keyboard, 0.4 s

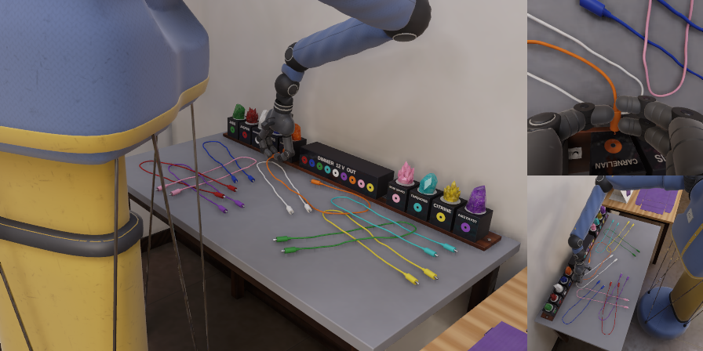R 51 685 1690, -12 98 16, -67 -20 71, 3, tips 0 -13 158, 15 10 159, -15 15 159. Base. Camera 723, 1 41 91, 100 -2 0

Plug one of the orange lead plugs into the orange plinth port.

> d3 r3 w2 x3
